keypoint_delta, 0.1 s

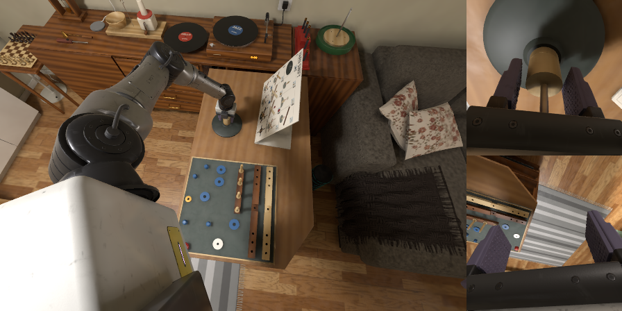R 455 393 -129, 0 100 0, 41 0 -91, 94. L -35 839 562, 0 100 0, 98 0 -20, 52. Base. Head 66 68. Camera 907, 0 92 38, 100 0 0

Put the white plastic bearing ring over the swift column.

L500489498500500500500500500 B500500500 E499500
